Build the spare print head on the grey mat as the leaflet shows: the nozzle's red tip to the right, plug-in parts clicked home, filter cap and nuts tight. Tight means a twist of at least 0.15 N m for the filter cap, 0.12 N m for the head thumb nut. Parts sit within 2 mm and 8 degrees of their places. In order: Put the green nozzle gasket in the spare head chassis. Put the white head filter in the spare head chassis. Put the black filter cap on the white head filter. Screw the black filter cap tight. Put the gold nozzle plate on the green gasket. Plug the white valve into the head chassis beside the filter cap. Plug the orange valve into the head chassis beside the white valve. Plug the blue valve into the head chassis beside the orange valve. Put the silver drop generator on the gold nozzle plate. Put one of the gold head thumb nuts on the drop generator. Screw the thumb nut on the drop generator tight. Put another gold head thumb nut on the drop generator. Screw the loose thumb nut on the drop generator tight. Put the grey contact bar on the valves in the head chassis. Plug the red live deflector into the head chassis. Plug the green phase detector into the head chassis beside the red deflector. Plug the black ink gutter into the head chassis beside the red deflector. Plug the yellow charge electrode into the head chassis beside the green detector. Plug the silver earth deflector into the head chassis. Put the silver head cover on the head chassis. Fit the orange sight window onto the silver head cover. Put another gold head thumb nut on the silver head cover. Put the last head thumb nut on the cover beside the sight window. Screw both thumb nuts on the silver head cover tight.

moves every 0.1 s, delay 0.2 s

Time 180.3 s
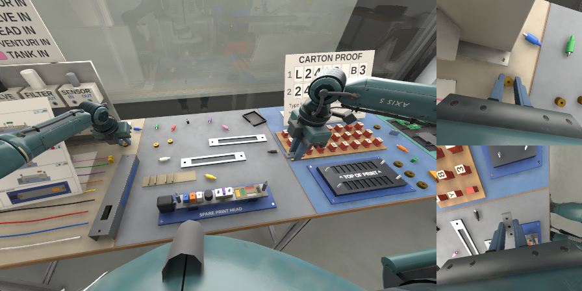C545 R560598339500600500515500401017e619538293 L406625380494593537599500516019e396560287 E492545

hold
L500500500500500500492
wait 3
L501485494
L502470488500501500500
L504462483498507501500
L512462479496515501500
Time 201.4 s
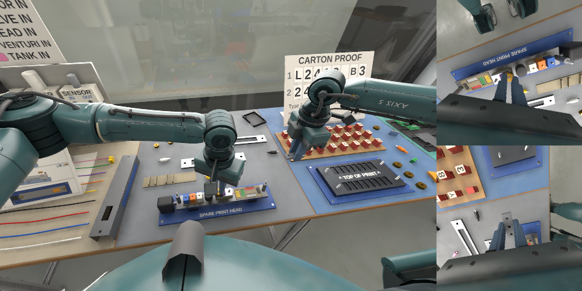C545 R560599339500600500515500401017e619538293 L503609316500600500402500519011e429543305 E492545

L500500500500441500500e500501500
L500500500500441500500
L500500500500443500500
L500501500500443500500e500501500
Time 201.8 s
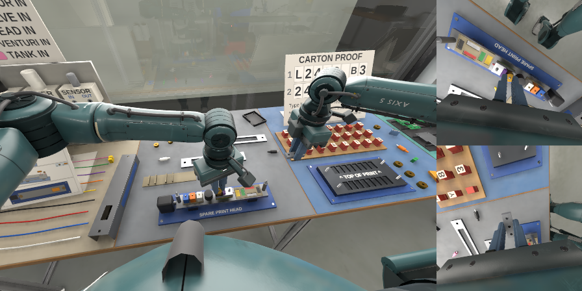C545 R560598339500600500515500401017e619538293 L503609316501600500432500426011e429544305 E492545

L500501500500442500500
L500500500500442500500
L500500500500442501500
L500500500500442501500e500501500
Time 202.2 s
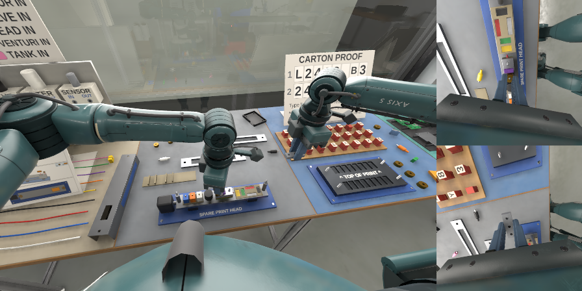C545 R560598339500600500515500401017e619538293 L503609316501600500503500400011e429545305 E492545

L500500500501442500500
L500500500501442500500
L500501500500443500500e501502500
L500501500500442500500
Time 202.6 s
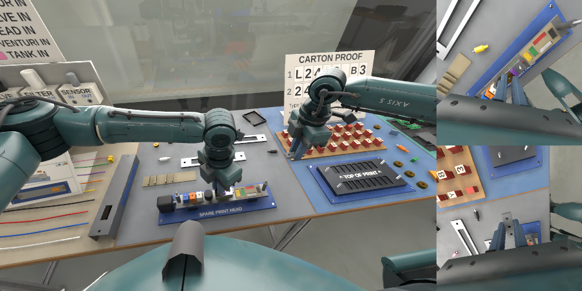C545 R560598339500600500515500401017e619538293 L503609316500600500579500439011e429546305 E492545

L500500500500442500500
L500500500500442500500e500502500
L500500500501441500500
L500500500501442500500
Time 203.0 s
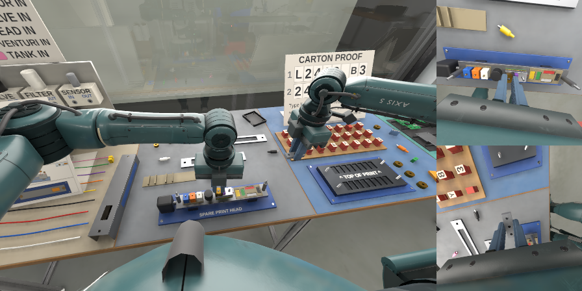C545 R560598339500600500515500401017e619538293 L503609317500600500597500524011e429547305 E492545

L500500500500442500500
L500500500500442500500
L500500500500446500500e499503499
L500500500500466500500
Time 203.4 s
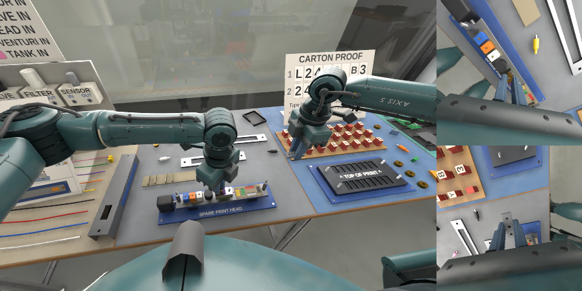C545 R560598339500600500515500401017e619538293 L503608316500600500543500590011e429550305 E492545

hold
hold
hold
L500504500
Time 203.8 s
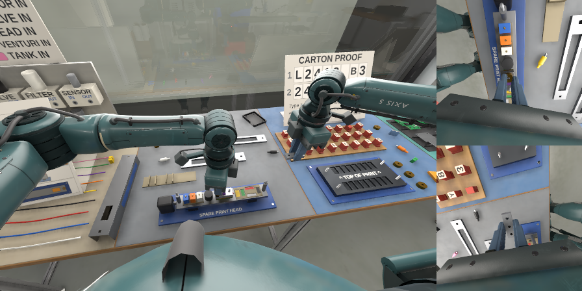C545 R560599339500600500515500401017e619538293 L503609316500600500514500599011e429551305 E492545

L500507499500504500500
L500505500500524500500
L500505500500547500500
L500505500500557500500e500495501
L500505500500558500500e500494501
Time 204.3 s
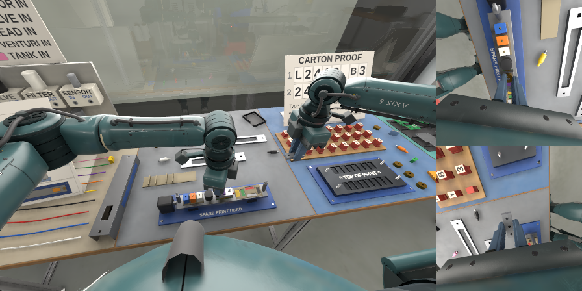C545 R560599339500600500515500401017e619538293 L503610317501600500549500587011e429551305 E492545

L499505500499559500500e502496501
L499505500499559501500
L499505501500559500500
L499505501500559500500
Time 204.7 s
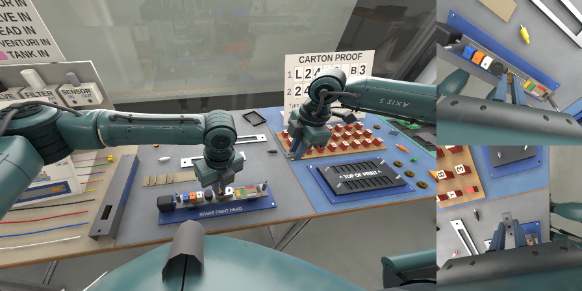C545 R560598339500600500515500401017e619538293 L503609316501600500596499528011e429547305 E492545

L499505501500558500500e500498500
L499506502500558500500e500496500
L499506502500559500500e500497500
L499505502500559500500e500499500
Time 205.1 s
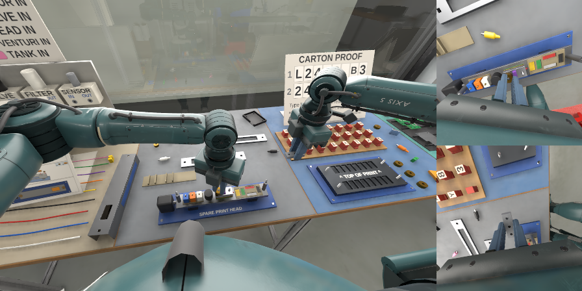C545 R560598339500600500515500401017e619538293 L503610316501600500582499443011e429546305 E492545

L499506502500559500500e500500500
L500506502500558500500e500499500
L500506502500558500500e501498501
L500506503500559500500e501499500
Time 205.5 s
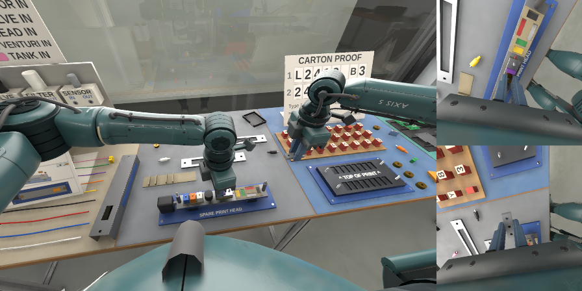C545 R560599339500600500515500401017e619538294 L503610316501600500507500400010e429545306 E492545

L500506502500559500500e500500500
L501506502500559500500
L500506501500559500500
L500506501499558500500
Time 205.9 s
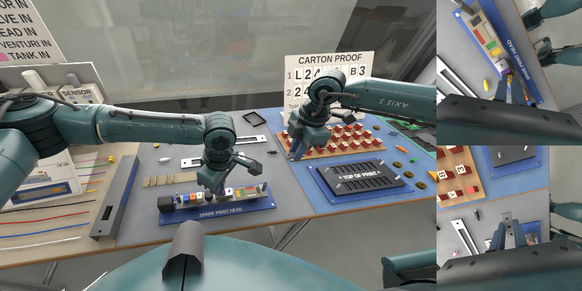C545 R560598339500600500515500401017e619538294 L503610317500600500420500440010e429543306 E492545

L500506501500558500500e500500500
L500506501500558500500e500499500
L500506501500559500500e500500500
L500506501500559500500e500501500
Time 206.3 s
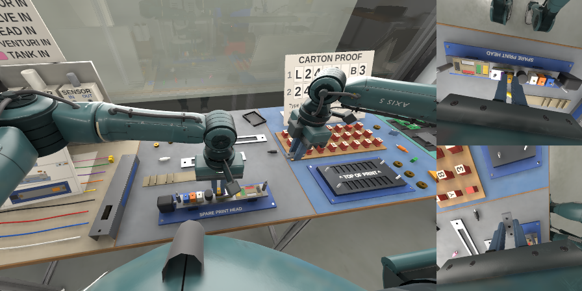C545 R560598339500600500515500401017e619538293 L503610316501600500401501514010e429543306 E492545

L500506501500558500500e500501500
L500505501500555501500e502498501
L499501501500534501500
L499497501500508500500
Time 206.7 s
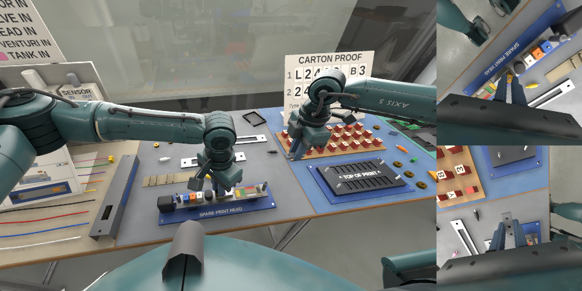C545 R560598339500600500515500401017e619539293 L503610316501600500447500585011e430542306 E492545

L499497501500478500500
L500498500500454500500
L501500500500444500500
L500500500501442500500e500498501
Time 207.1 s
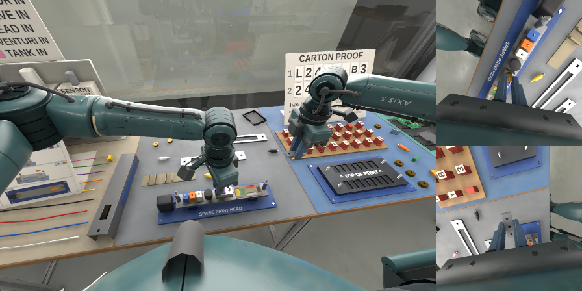C545 R560597339500600500515500401017e619538293 L503608316500600500443500582011e429540306 E492545

L500500500501442500500
L500500500500442500500
L500501500500442500500
L500500500500442500500e500500500
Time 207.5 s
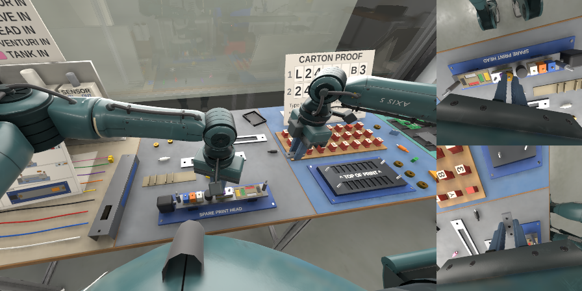C545 R560598339500600500515500401017e619538293 L503609316501600500400501496011e429542306 E492545

L500500499500442500500
L500500500500442501500
L500501500500443501500e500502500
L500501500501442500500
